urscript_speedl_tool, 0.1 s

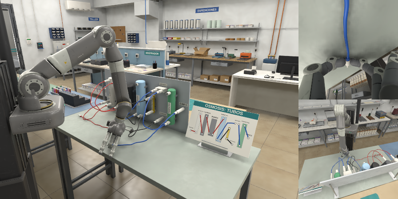R -242 664 1108, -33 95 -1, -11 -5 -99, 10, tips 0 -19 158, 30 122 159, 0 14 161, -30 125 157. Base. Camera 670, 0 31 95, 100 1 0

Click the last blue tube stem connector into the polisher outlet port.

speedl(in_tool([0.000, 0.000, 0.000, 0.00, 0.00, 0.00]), a=5)
rq_move(255)
set_thumb([0.000, 0.050, -0.031])
set_index([0.000, -0.030, 0.040])
set_middle([0.000, -0.083, -0.050])
set_ring([0.000, -0.020, 0.010])
set_base([0.000, 0.000, 0.00])
